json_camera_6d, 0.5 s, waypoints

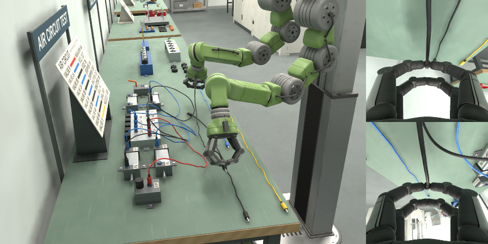R 64 -180 1737, -1 47 88, -99 -13 5, 8, tips 19 -11 130, 18 13 130, -18 5 131, -18 -5 131. L 130 137 1086, 8 99 -15, 98 -5 20, 8, tips 18 12 130, 18 -12 131, -18 -5 129, -18 5 129. Base. Camera 709, -4 -90 -44
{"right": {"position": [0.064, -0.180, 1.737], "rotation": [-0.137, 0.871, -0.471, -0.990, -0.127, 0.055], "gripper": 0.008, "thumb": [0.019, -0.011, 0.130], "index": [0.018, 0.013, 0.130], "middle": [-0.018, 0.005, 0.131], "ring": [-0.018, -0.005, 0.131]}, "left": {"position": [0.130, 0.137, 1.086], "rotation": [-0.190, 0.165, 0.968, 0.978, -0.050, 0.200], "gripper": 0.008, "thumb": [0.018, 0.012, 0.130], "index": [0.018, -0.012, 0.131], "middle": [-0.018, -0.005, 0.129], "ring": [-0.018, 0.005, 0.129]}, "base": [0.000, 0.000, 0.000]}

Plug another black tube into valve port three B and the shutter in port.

{"right": {"position": [-0.012, -0.185, 1.683], "rotation": [-0.357, 0.609, -0.709, -0.932, -0.283, 0.226], "gripper": 0.000, "thumb": [0.018, 0.000, 0.123], "index": [0.015, -0.006, 0.119], "middle": [-0.018, -0.015, 0.117], "ring": [-0.018, 0.016, 0.116]}, "left": {"position": [0.074, 0.109, 1.086], "rotation": [-0.337, -0.152, 0.929, 0.941, -0.071, 0.330], "gripper": 0.000, "thumb": [0.019, 0.000, 0.123], "index": [0.018, 0.008, 0.118], "middle": [-0.018, 0.011, 0.117], "ring": [-0.018, -0.011, 0.118]}, "base": [0.000, 0.000, 0.000]}
